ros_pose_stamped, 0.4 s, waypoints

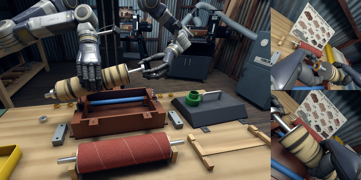R 450 -68 171, 1 -3 -100, 100 6 0, 65, tips 16 8 124, 21 87 125, 4 88 125, -12 88 122, -28 85 109. L 445 107 213, 2 -97 -22, -96 -9 28, 47, tips 15 -16 124, 24 -78 126, 6 -78 125, -10 -40 65, -21 -39 59. Base. Camera 931 -14 397, -86 16 -48, 18 98 0
right_pose: {position: {x: 0.4502, y: -0.0681, z: 0.1708}, orientation: {x: 0.687, y: 0.726, z: -0.008, w: 0.012}}
right_gripper: {position: 0.0651}
right_thumb: {thumb_x: 0.0157, thumb_y: 0.0076, thumb_z: 0.1243}
right_index: {index_x: 0.0208, index_y: 0.0872, index_z: 0.1254}
right_middle: {middle_x: 0.0041, middle_y: 0.0881, middle_z: 0.1254}
right_ring: {ring_x: -0.0117, ring_y: 0.0884, ring_z: 0.1215}
right_little: {little_x: -0.0277, little_y: 0.0848, little_z: 0.1091}
left_pose: {position: {x: 0.4449, y: 0.1065, z: 0.2131}, orientation: {x: 0.632, y: -0.459, z: 0.378, w: 0.496}}
left_gripper: {position: 0.0474}
left_thumb: {thumb_x: 0.0146, thumb_y: -0.0157, thumb_z: 0.1243}
left_index: {index_x: 0.0237, index_y: -0.0780, index_z: 0.1255}
left_middle: {middle_x: 0.0065, middle_y: -0.0781, middle_z: 0.1252}
left_ring: {ring_x: -0.0101, ring_y: -0.0396, ring_z: 0.0653}
left_little: {little_x: -0.0213, little_y: -0.0388, little_z: 0.0595}
base: {forward: 0.0000, left: 0.0000, turn_left: 0.000}

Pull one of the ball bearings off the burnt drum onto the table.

right_pose: {position: {x: 0.4497, y: -0.0687, z: 0.1743}, orientation: {x: 0.686, y: 0.727, z: -0.012, w: 0.016}}
right_gripper: {position: 0.0510}
right_thumb: {thumb_x: 0.0182, thumb_y: 0.0615, thumb_z: 0.1073}
right_index: {index_x: 0.0208, index_y: 0.0593, index_z: 0.1215}
right_middle: {middle_x: 0.0049, middle_y: 0.0713, middle_z: 0.1221}
right_ring: {ring_x: -0.0111, ring_y: 0.0814, ring_z: 0.1211}
right_little: {little_x: -0.0273, little_y: 0.0812, little_z: 0.1099}
left_pose: {position: {x: 0.4451, y: 0.1064, z: 0.2143}, orientation: {x: 0.678, y: -0.386, z: 0.321, w: 0.537}}
left_gripper: {position: 0.0477}
left_thumb: {thumb_x: 0.0139, thumb_y: -0.0147, thumb_z: 0.1243}
left_index: {index_x: 0.0237, index_y: -0.0785, index_z: 0.1252}
left_middle: {middle_x: 0.0065, middle_y: -0.0784, middle_z: 0.1257}
left_ring: {ring_x: -0.0102, ring_y: -0.0397, ring_z: 0.0656}
left_little: {little_x: -0.0213, little_y: -0.0391, little_z: 0.0591}
base: {forward: 0.0003, left: -0.0002, turn_left: 0.000}
